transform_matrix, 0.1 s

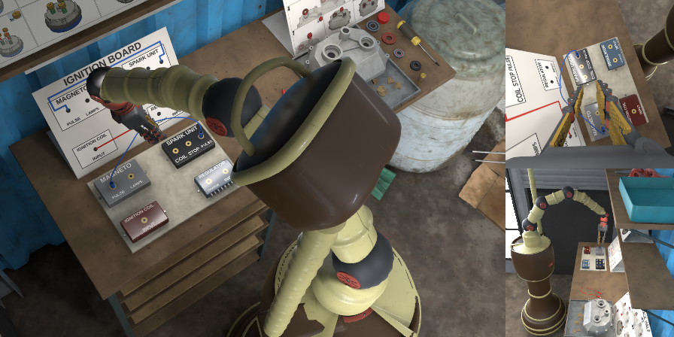R 570 360 212, 3 -37 -93, -100 -8 0, 28. Base. Camera -270 424 1619, 42 -19 -89, -25 -96 8
matrix: 0.074 -0.997 0.031 0.570 -0.927 -0.080 -0.366 0.360 0.367 -0.002 -0.930 0.212; gripper: 0.028
base: 0.000 0.000 0.000

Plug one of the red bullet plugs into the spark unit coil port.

matrix: -0.134 -0.990 -0.034 0.593 -0.960 0.138 -0.243 0.306 0.245 0.000 -0.970 0.212
